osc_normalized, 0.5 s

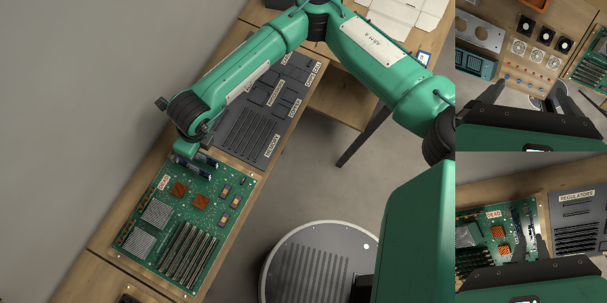R 567 -204 90, 0 0 -100, -22 -98 0, 21. L 511 334 223, 0 0 -100, 0 -100 0, 110. Base. Camera 399 97 981, 10 -33 -94, -96 -27 0

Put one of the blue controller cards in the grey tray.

[-0.001, 0.000, -0.095, 0.000, 0.000, 0.000, 0.62, -0.002, -0.001, 0.003, 0.000, 0.000, 0.000, -1.00, 0.000, 0.000, 0.000]
